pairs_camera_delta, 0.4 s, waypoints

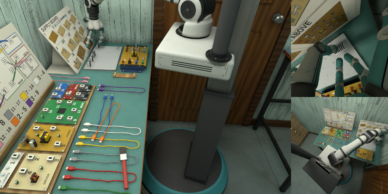R -327 -379 1461, -1 78 62, 100 4 -3, 23, tips 0 -20 147, 112 -37 129, 11 16 146, -12 16 146, -113 -37 129. Base. Camera 1461, 1 -78 -62

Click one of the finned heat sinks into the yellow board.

position x=+0 y=+13 z=+13 grip=+1 index index_x=+0 index_y=+1 index_z=+0 middle middle_x=+0 middle_y=+0 middle_z=+0 ring ring_x=+0 ring_y=+0 ring_z=+0 little little_x=+0 little_y=+0 little_z=+0 | base forward=+0 left=+0 turn_left=+0.0
